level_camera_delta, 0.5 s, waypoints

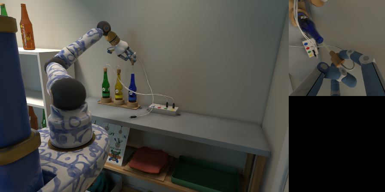R -71 123 1169, 58 71 40, 59 -71 40, 26, tips 0 28 102, 17 4 144, -16 3 143. Base. Camera 424, 1 28 96, 100 -2 0

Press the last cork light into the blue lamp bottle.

R503513497500500500485t500500499i470497483m530499483 B500500500
